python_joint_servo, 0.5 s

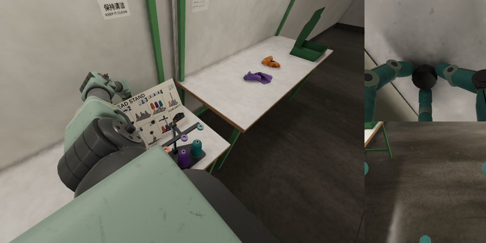R joints 53 108 -47 133 -145 40 -7, 461 -470 492, 94 -3 -34, -20 -86 -47, 142, tips 0 -82 147, 71 41 147, -71 41 147. L joints 31 78 -83 40 151 -65 -123, 221 737 19, 1 -11 -99, -9 99 -11, 32, tips 0 23 146, 21 -12 146, -21 -12 146. Torso joints 441. Base. Head 50 50. Camera 72 60 712, 41 49 -77, 77 -64 0
right.servo_j([0.918, 1.887, -0.821, 2.318, -2.531, 0.704, -0.121])
right.gripper.move(0.142)
right.move_thumb(0.000, -0.082, 0.147)
right.move_index(0.071, 0.041, 0.147)
right.move_middle(-0.071, 0.041, 0.147)
left.servo_j([0.542, 1.356, -1.450, 0.694, 2.627, -1.136, -2.142])
left.gripper.move(0.032)
left.move_thumb(0.000, 0.023, 0.146)
left.move_index(0.021, -0.012, 0.146)
left.move_middle(-0.021, -0.012, 0.146)
torso.move(0.441)
base.move(0.000, 0.000, 0.000)
head.move(0.873, 0.872)

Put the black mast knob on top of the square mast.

left.gripper.move(0.014)
left.move_thumb(0.000, 0.013, 0.144)
left.move_index(0.011, -0.006, 0.143)
left.move_middle(-0.010, -0.006, 0.142)
